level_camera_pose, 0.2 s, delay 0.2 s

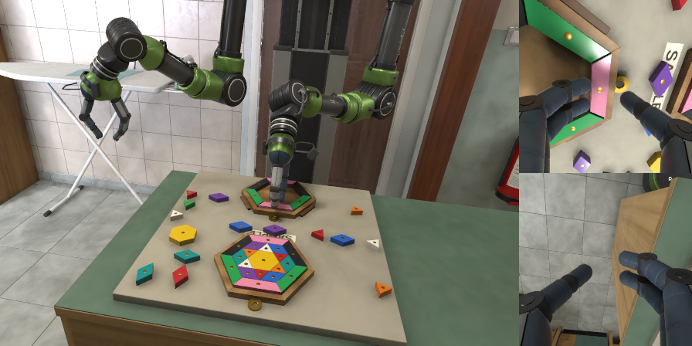R -364 328 833, 0 100 0, 100 0 8, 27, tips 0 -23 145, 12 22 147, -12 22 147. L 61 419 703, -3 98 -18, -16 -19 -97, 30, tips 0 24 145, 12 -23 147, -12 -23 146. Base. Camera 1307, 2 45 89, 100 -5 0
R409582458500600500600500508027t500500500i500500500m500500500 L515605426497598482484481403030t500500500i500500500m500500500 B500500500

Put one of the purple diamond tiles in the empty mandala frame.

Rt500501500m500501500 L497602431499600491488491401031
